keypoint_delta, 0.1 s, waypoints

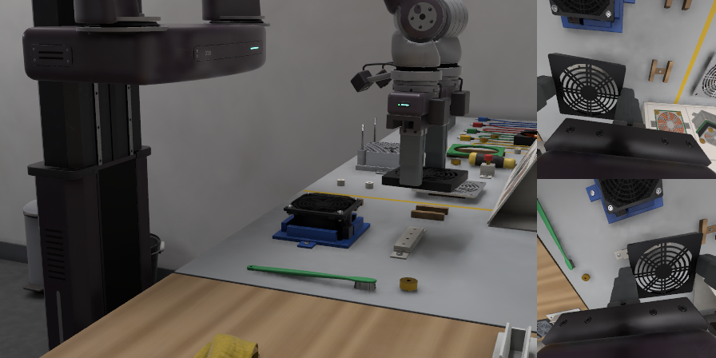R 204 227 974, -1 100 -1, 49 1 87, 0. L 264 230 1079, 2 100 0, 50 -1 87, 0. Base. Camera 1163, 0 23 97, 100 0 0

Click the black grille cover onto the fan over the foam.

R444499517503500502502500503 L436500516500501501497500492 B499500500
